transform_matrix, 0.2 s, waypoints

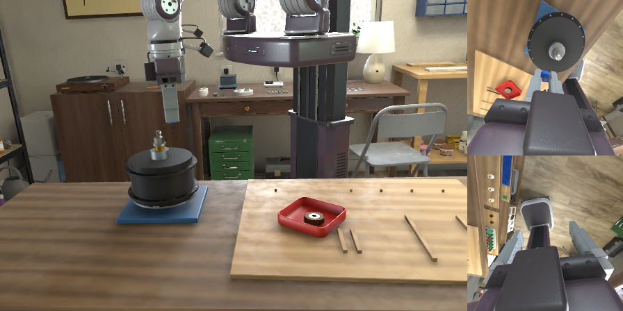R 317 -149 247, 0 0 -100, 0 -100 0, 94. L 473 278 224, 0 0 -100, -26 -97 0, 19. Base. Camera 726 1093 412, -41 -85 -32, -89 45 -4
right matrix: 1.000 0.000 -0.002 0.317 0.000 -1.000 -0.001 -0.149 -0.002 0.001 -1.000 0.247; gripper: 0.094
left matrix: 0.967 -0.255 -0.001 0.473 -0.255 -0.967 0.001 0.278 -0.001 -0.001 -1.000 0.224; gripper: 0.019
base: 0.000 0.000 0.000

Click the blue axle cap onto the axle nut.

right matrix: 1.000 0.000 -0.001 0.317 0.000 -1.000 0.000 -0.149 -0.001 0.000 -1.000 0.247
left matrix: 0.986 -0.166 -0.001 0.495 -0.166 -0.986 -0.002 0.251 -0.001 0.002 -1.000 0.221; gripper: 0.000
